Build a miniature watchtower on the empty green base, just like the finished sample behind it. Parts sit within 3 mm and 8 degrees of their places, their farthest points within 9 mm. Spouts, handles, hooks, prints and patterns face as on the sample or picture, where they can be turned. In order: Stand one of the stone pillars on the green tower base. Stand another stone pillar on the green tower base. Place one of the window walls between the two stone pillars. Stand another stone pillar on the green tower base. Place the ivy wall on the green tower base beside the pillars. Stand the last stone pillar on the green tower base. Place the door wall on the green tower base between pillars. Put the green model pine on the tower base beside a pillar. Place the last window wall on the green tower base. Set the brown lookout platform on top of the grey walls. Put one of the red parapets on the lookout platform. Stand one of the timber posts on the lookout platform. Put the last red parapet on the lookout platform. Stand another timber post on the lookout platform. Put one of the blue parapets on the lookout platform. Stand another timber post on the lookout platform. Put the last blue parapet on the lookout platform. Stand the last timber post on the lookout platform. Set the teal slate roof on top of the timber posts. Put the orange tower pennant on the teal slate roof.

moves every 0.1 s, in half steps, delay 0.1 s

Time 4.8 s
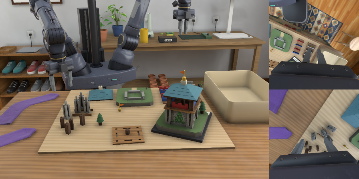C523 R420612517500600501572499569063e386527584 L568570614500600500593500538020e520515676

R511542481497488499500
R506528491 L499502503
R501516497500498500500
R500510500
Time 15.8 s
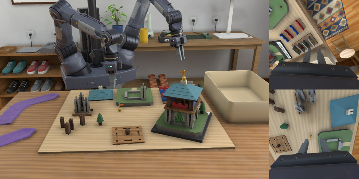C523 R471616535500600500501500600039e412535578 L565603599520597484561500579020e522515673

R397504459500502500500 L498502501
R403506465
R423510474501502502500
R441514479
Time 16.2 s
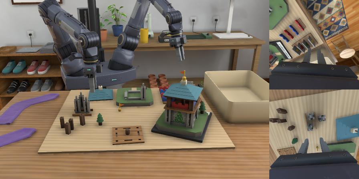C523 R450617527500600500502500600039e398532578 L565604599520597484561500579020e522516673

R462518486
R481516493
R493512500 L499502503
R498510501
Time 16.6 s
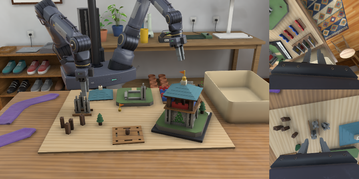C523 R443620524500600501503499600039e394533577 L565604599520597484561500579020e522516673

hold
R498504501
hold
hold
R499502503
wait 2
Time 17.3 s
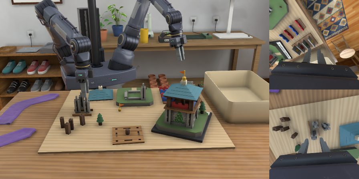C523 R443621524500600501503500600039e395533577 L565604599520597484561500579020e522516673

R498502501
hold
hold
R501502502
hold
R498502501
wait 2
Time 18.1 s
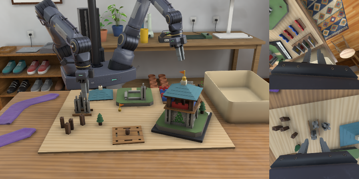C523 R444622524500600501503499600039e395533577 L565604599520597484561500579020e522516673

R499514503499500498500
R501530502497498499500
R498546501
R498552501
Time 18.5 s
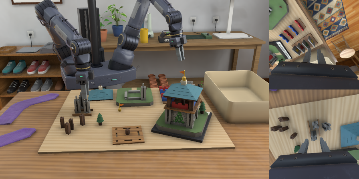C523 R444625524500600500502500600039e395534576 L565604599520597484561500579020e522516673

R498544501
R498530501
R498518501
R498510501
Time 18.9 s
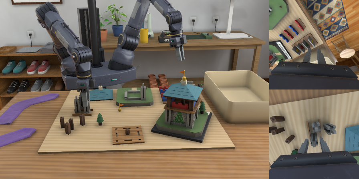C523 R444634524500600500502500600039e396537573 L565604599520597484561500579020e522516673

R498506501
hold
hold
hold
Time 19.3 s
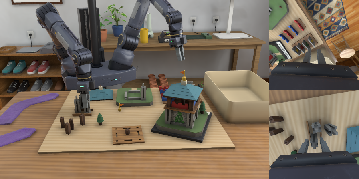C523 R443635524500600499502501600039e397537573 L565604599520597484561500579020e522516673

hold
hold
R501498502
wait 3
R498502501500500500461
hold
hold
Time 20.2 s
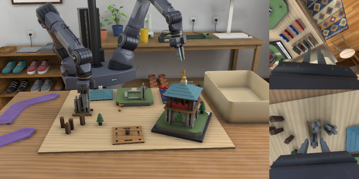C523 R444635524500600499502501600039e397537573 L565604599520597484561500579020e522516673

hold
hold
hold
R498496501 L500506500500496500500
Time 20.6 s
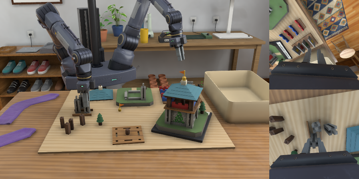C523 R444635524500600499502501600023e397537573 L565604599520597484561500579020e522516673

R498484501 L504516495501492502500
R499468503 L510534486504480507500
R499456503 L517554479508462512500
R507454507 L520566475509448518500
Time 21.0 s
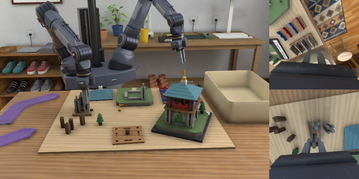C523 R444630524500600499502501600023e396536574 L567609597518598489551500586020e524517668

R521462517 L520568472507440522500
R542472532 L517566475504442521500
R563484550500498500500e523492509 L513558480504454517500
R579492563 L509546485500466512500
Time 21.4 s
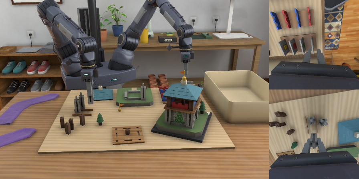C523 R451622529500600499502501600023e397532577 L571623591505600499511500599020e532524651

R587496568 L505532492500480507500
R590494568502498499500 L500518500499492503500
R591494570 L498510501498496501500
R589494566500498500500 L498506501
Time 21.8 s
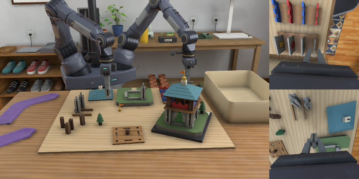C523 R467621541500600500500500600023e406532579 L572629589500600500498500600020e536529645

R589494566500498500500 L498504501500500500500
R589494566
R590494568502498499500 L498502501
R587496568
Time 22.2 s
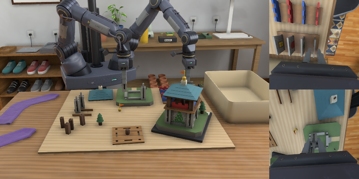C523 R487619555500600500499500600023e419533582 L573630589500600500497500600020e536530644

R578496561499498498500
R568500553
R553506542
R535510528
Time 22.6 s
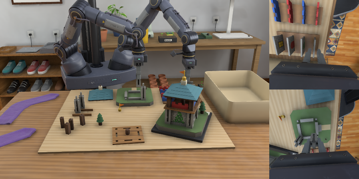C523 R507618570500600500498500600023e433536587 L573630590500600500497500600020e536530644

R518514517
R504514507
R499512503
R498508501
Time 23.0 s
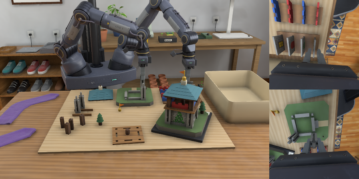C523 R511621573500600500498500600023e438538588 L573630589500600500497500600020e536530644

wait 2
R497502502
hold
R497502499
hold
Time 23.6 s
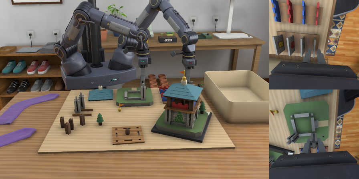C523 R511622573500600500498500600023e438538588 L573630589500600500497500600020e536530644

hold
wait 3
R497500502 L496500501
hold
R497502502
